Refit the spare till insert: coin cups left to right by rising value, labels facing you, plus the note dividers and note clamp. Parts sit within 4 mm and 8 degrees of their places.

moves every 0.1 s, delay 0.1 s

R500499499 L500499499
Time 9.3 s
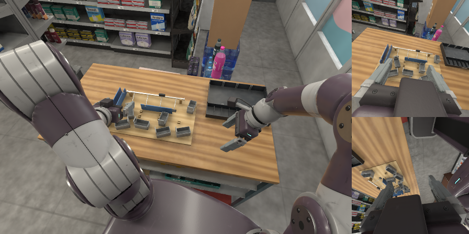C555 R543640327457590506475495403094e559541274 L443635366517550585598500480094e450543295 E523554

B500500502
B499500506
R501500499 B499499512
B498498518
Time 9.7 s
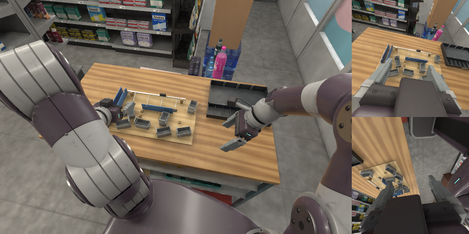C555 R542640327457590506475494403094e559541274 L443635366517550585598500480094e450543296 E523554

L501499498 B498498524
B497498531
B496497537
L500499499 B496496542
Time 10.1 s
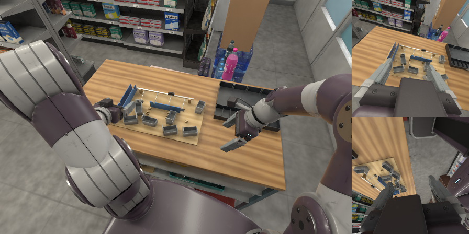C555 R542640327457590506475494403094e559541274 L443635366517550585598500480094e450543296 E523554

B496496547
B495496552
B494495557
B494494562
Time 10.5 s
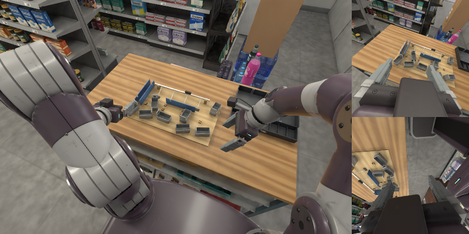C555 R543640327457590506475494403094e559541273 L443635366517550585598500480094e451543297 E523554

B494494567
B493494570
B493494573
B493494577
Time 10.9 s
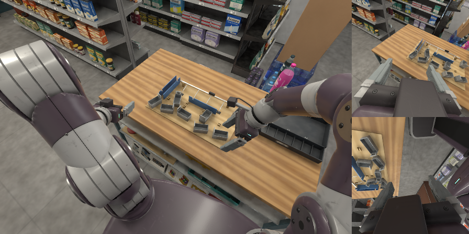C555 R543640327457590506475494403094e560541273 L443635366517550585598500480094e451543297 E523554

B493493580
B492493582
B492493583
B492493585
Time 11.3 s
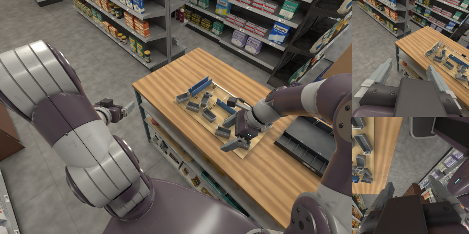C555 R543640327457590506475494403094e560541273 L443635366517550585598500480094e451543297 E523554

B492492586
B492492587
B492492587
B492493587
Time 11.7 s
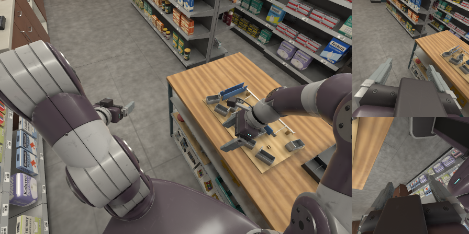C555 R543640327457590506475494403094e560541273 L444635366517550585598500480094e452543298 E523554

B492493585
B492493584
B492493583
B493493580
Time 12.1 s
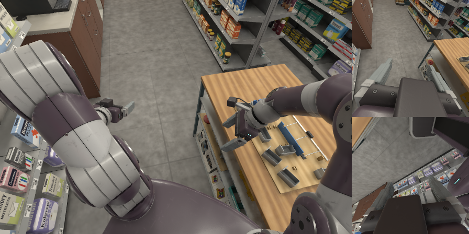C555 R543640327457590506475494403094e560541273 L444635366517550585598500480094e452543297 E523554

B493493578
B493493574
R501499499 B493494571
B494494568
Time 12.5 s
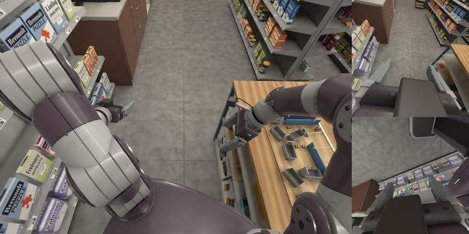C555 R543640327457590506475494403094e560541273 L443635366517550585598500480094e451543297 E523554

B494495564
B494495559
B495496554
B496496549
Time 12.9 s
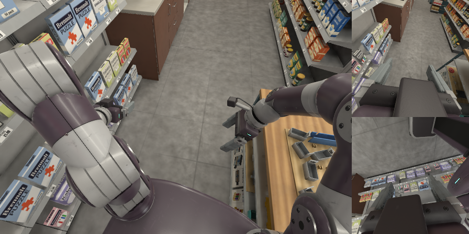C555 R543640327457590506475494403094e560541273 L444635366517550585598500480094e451543297 E523554

B496496544
B496497538
B497497533
B497498527
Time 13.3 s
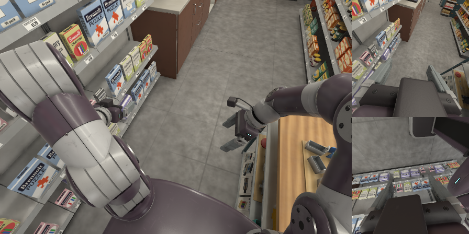C555 R542640327457590506475494403094e559541274 L443635366517550585598500480094e450543296 E523554

B498498521
B498499515
B499499508
B500497503
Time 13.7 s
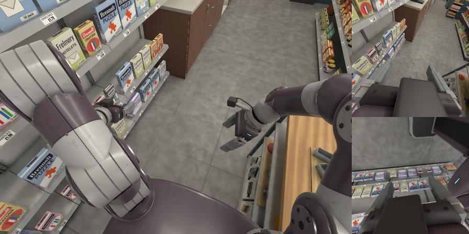C555 R543640327457590506475494403094e559541274 L443635366517550585598500480094e450543296 E523554

B500486501
B500471500
B500460500
B500458500
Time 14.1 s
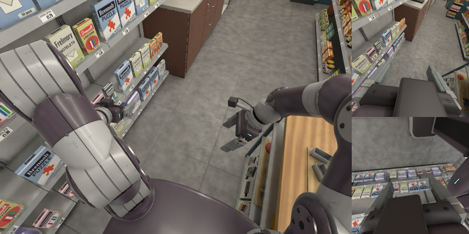C555 R544640327457590506475494403094e560541273 L445636365517550585598500480094e451543295 E523554

B500466501
B500481501
hold
hold
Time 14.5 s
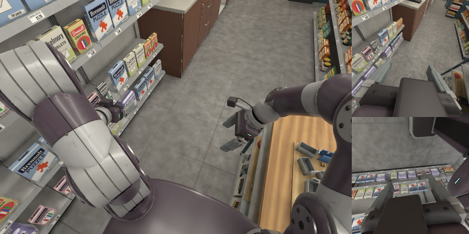C554 R541640328456589506475495403094e555541276 L442634366517550585598501480094e446543297 E523554

hold
hold
hold
hold
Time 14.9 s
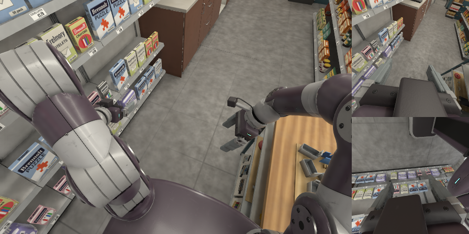C555 R543640327457590506475494403094e560541274 L444636365517550585598500480094e451543295 E523554

hold
hold
hold
hold
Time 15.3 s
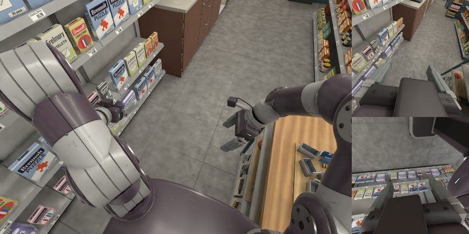C555 R543640327457590506475494403094e559541274 L444635366517550585598500480094e450543295 E523554

E492500
E472501
E444502
E414504
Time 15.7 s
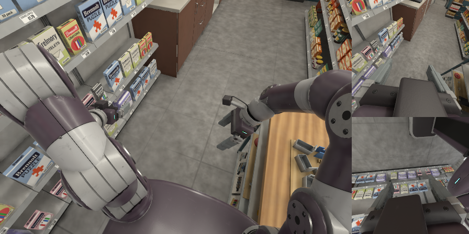C555 R537640330456590504481495402094e556541278 L435635362512550586599500486094e446543293 E519554

E386505
E363506
E346506
E336506
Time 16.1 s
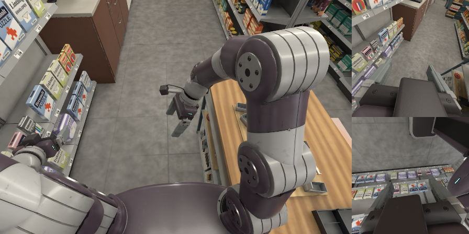C556 R486639337460590483529494404094e528540300 L381635318470550581594500534094e423543261 E491555

E334507
E340507
E353506
E374505
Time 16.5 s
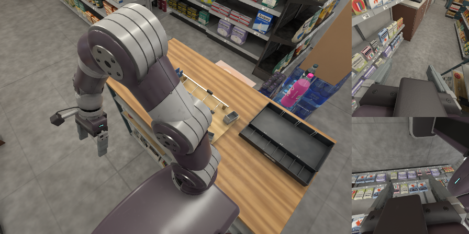C558 R420639305481590461584494446094e476540304 L353634222425550543549500587094e422542207 E451557

E400504
E431503
hold
hold
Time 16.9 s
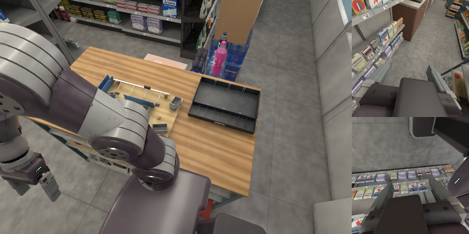C559 R397638267498590456599494485094e448539289 L369634164414550508510500600094e438542178 E427558

hold
hold
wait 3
R506503508501497502460
R512506517502493504460
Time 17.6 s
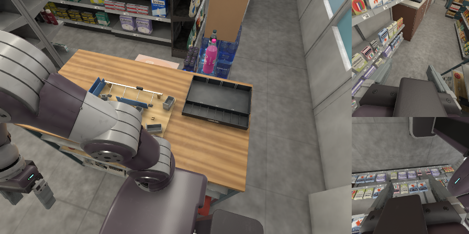C559 R396638264500590456599494488094e446539287 L372634160413550505506500600094e440542176 E425558

R518510527503489506460
R522513534504486507462
R525515537504484508500
R525515538505484508500
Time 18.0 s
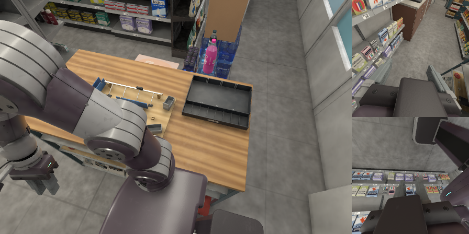C559 R402643274499592460600503503016e449539291 L372634160413550505506500600094e440542176 E425558

R525516538505484507500
R525515537506484507500
R524515537506484507500
R525516537506483507500
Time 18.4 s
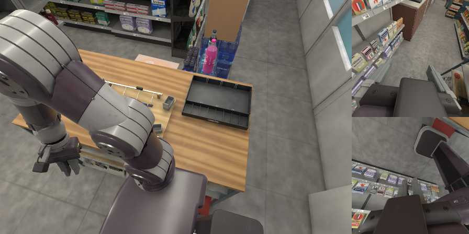C559 R413649290496594465595514527016e452539296 L372634160413550505506500600094e440542176 E425558

R525516537506483506500
R524515537506484506500
R524515537506484506500
R524516537507483505500
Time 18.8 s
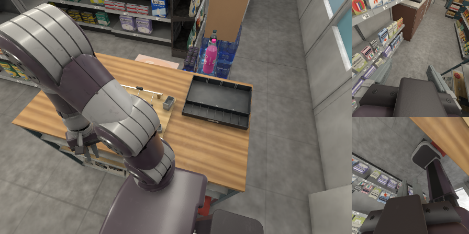C559 R423656305494595471584521550016e454541304 L372634160413550505506500600094e440542176 E425558

R524516537507483505500
R524515537507483505500
R524515537507484504500
R524516537507483504500
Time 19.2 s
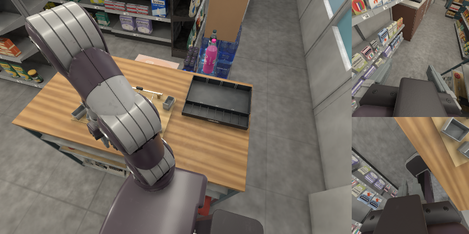C559 R433663321492597477568522570016e457544313 L372634160413550505506500600094e440542176 E425558

R524516538507483504500
R524515538507483504500
R524515537507483503500
R523515537507483503500
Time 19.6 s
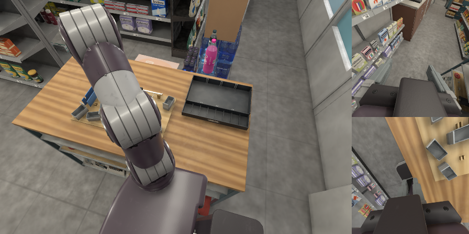C559 R443670337490598484547519586016e462549323 L372634160413550505506500600094e440542176 E425558

R523515538507483503500
R524516537507483502500
R524516537508484502500
R523515537508484502500
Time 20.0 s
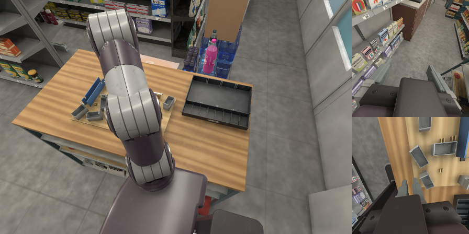C559 R453676353488599490523513597016e468556332 L372634160413550505506500600094e440542176 E425558

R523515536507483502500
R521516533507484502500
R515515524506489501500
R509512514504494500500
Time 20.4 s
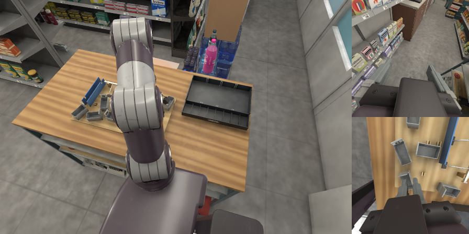C559 R463683367486599496498504600016e475564340 L371634160413550505506500600094e440542176 E425558

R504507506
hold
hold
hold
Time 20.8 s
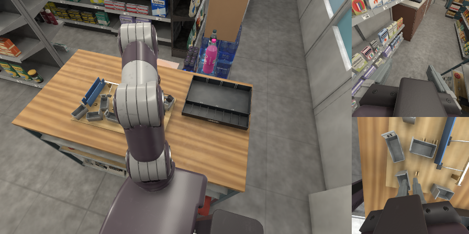C559 R466687371486599499493500600016e476567342 L372634160413550505506501600094e440542176 E425558

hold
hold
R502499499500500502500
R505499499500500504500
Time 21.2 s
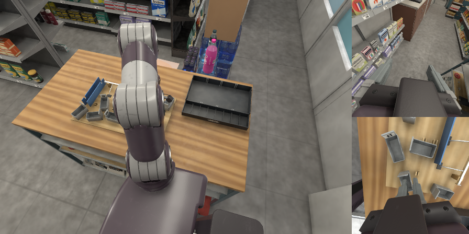C559 R466687371486599499493500600016e476567342 L372634160413550505506501600094e440542176 E425558

R508499499499500505500
R508500499499499505500
R507507499500499505500
R505514499500500504500e509514507
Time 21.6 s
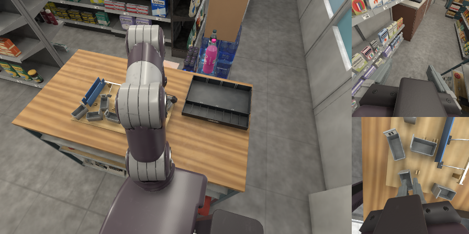C559 R468687371479598498492500600016e480568342 L371634160413550505506500600094e440542176 E425558

R504521499500500503500e507518511
R503525499500500502500
R502526499
R501524499
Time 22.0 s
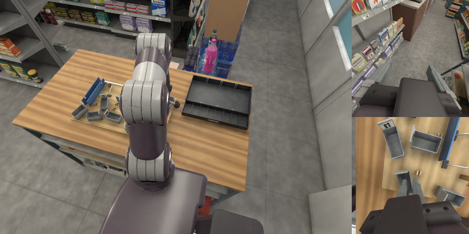C559 R470697371474597497492501600016e484576346 L371634160413550505506501600094e440542176 E425558

R500520499
R500514499
R500508499
R500504500501500500484
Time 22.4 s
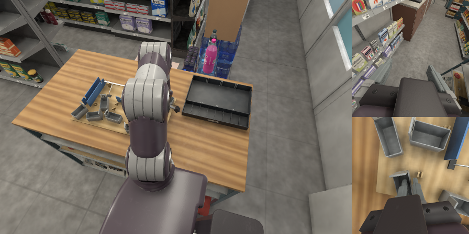C559 R470705371474597497492501600016e484584348 L371634160413550505506501600094e440542176 E425558

R500501500
R500500499
hold
R500498499
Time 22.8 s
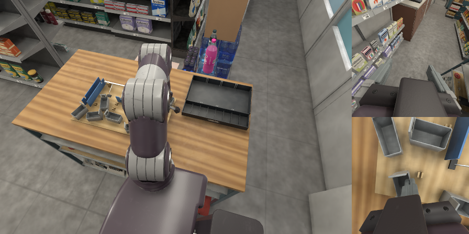C559 R470706371474597498492500600002e484585348 L371634160413550505506501600094e440542176 E425558

R500490500
R500479500
R500464499
R502454499499502500500
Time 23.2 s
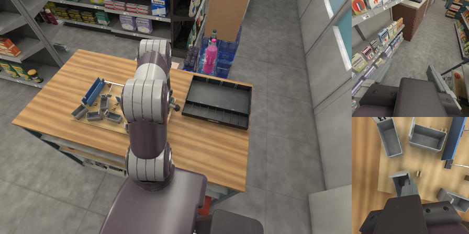C559 R470700371474597499492499600002e484581347 L371634160413550505506501600094e440542176 E425558

R515457501499508500500
R530468504499516500500
R542483505499524500500
R547494506499528500500
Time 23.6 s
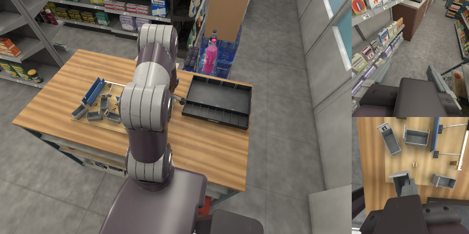C559 R479683372474597503509499600002e488567341 L372634160413550505506500600094e440542176 E425558

R550499507500530500500
R550500507500530499500
R549500506500530499500
R549499506500530499500
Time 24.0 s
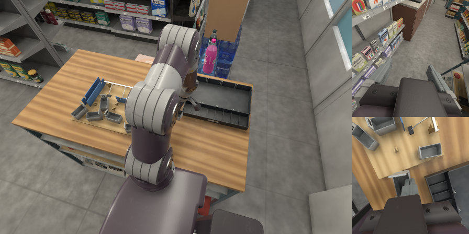C559 R500683375477596513550500587002e500566337 L371634160413550505506501600094e440542176 E425558

R550500506500530499500
R551500506500530499500
R551500505500530499500
R551499506500531499500
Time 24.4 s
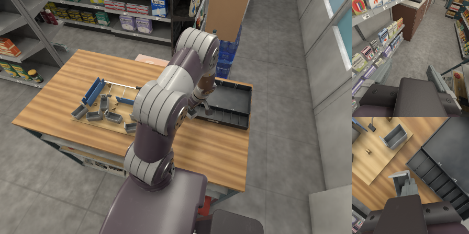C559 R521683377485596521582500557002e510567335 L371634160413550505506500600094e440542176 E425558

R551499506500531499500
R551500505500530499500
R551500505500530499500
R550500505500530499500
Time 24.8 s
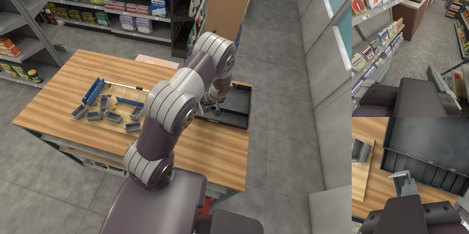C559 R543683379495597525599501517002e520570334 L371634160413550505506500600094e440542176 E425558

R549501505500530499500
R545504504500527499500
R531508502500518499500
R517510501500510499500
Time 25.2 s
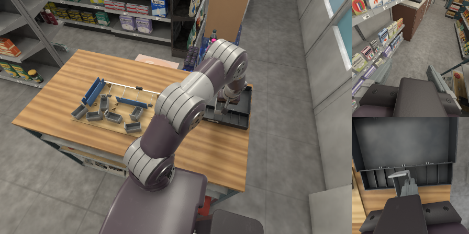C559 R562684381505597525597501477002e527575335 L371634160413550505506500600094e439542176 E425558

R507506500
hold
hold
hold
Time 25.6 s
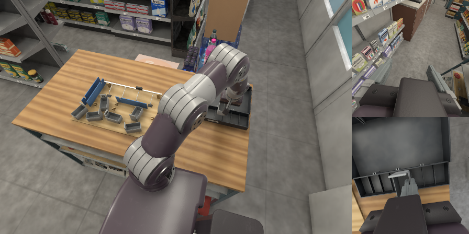C559 R566687381507597524596500471002e530578335 L371634160413550505506501600094e440542176 E425558

hold
R499500500
R498503500
R498509499501500500500
R497516498
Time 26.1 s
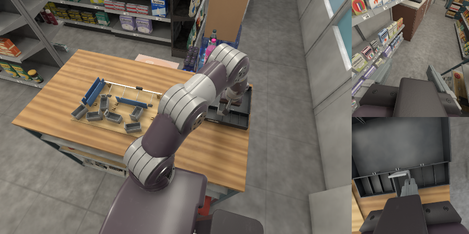C559 R565688381507597524596500471002e530579336 L371634160413550505506501600094e439542176 E425558

R498521498
R499520499501500499500
R499517499
R499515500
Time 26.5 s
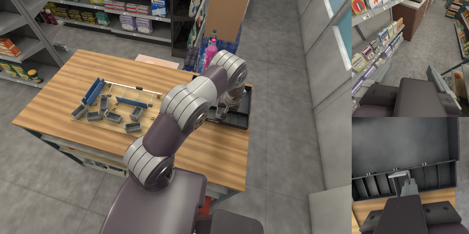C559 R565696381507596525596500472002e531585337 L371634160413550505506501600094e440542176 E425558

R498514500
R498513499
R499512499
R499509500
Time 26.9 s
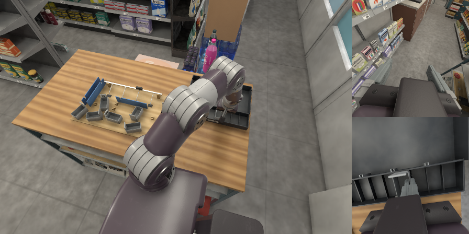C559 R565703381508596526596500471002e532590338 L371634160413550505506500600094e440542176 E425558

R499505500
R499502499
hold
hold
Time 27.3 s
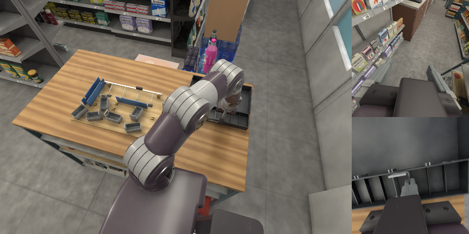C559 R565705381508596526596500471002e533593338 L371634160413550505506501600094e440542176 E425558

hold
R499500500500500500512
R499498500
R499488500501500500500
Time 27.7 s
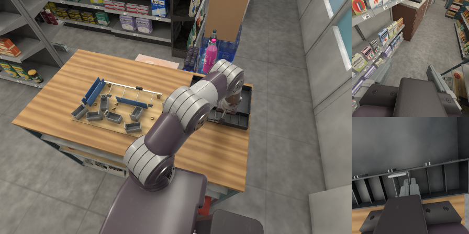C559 R565706381507596525596500471014e533593338 L371634160413550505506501600094e440542176 E425558

R499475500
R496461500
R490453500500501500500
R475461503499505500500
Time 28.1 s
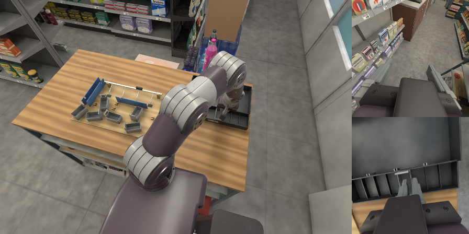C559 R564694381508596527596500471014e531585337 L371633160413550505506501600094e439542176 E425558

R459476507498510501500
R449488509498513501500
R446495509499514501500
R445499508499514502500
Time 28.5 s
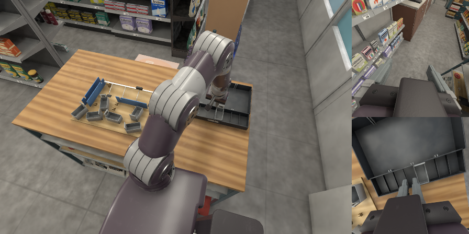C559 R547685384511597523590500457014e520572339 L371634160413550505506501600094e440542176 E425558

R446500507499513502500
R446499507499513501500
R445499506499514501500e462497510
R444500504499514501500
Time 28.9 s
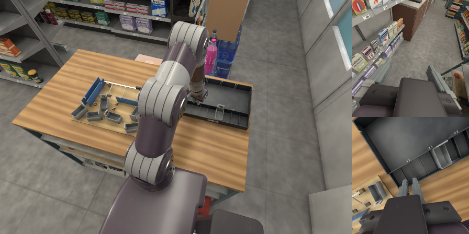C559 R525685388514597520580501439014e506568344 L371634160413550505506501600094e440542176 E425558

R444500503499514501500
R445500501499514501500
R446500500499514501500
R446500499500513500500
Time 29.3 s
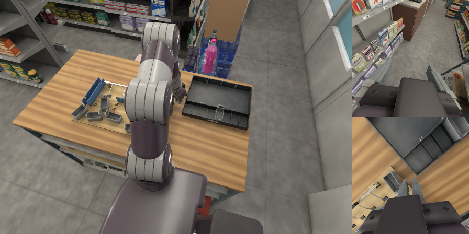C559 R501685390518597515565500424014e489569346 L372634160413550505506501600094e440542175 E425558

R446500498500513500500
R446500497500514500500
R446500497500514501500
R447500496500514500500
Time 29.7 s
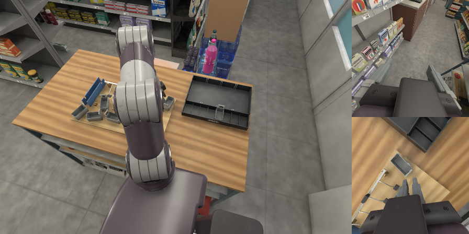C559 R478685389521597512549500413014e473571346 L372634160413550505506501600094e440542176 E425558

R446500495500514500500
R446500495500513500500
R447500494500513500500
R448500494501513500500
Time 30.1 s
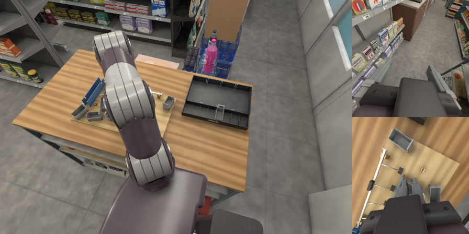C559 R455685388524597508531500405014e459574344 L372634160413550505506501600094e440542176 E425558

R451501494501512500500
R464504495500509500500
R478505497500505500500
R490504498500502501500
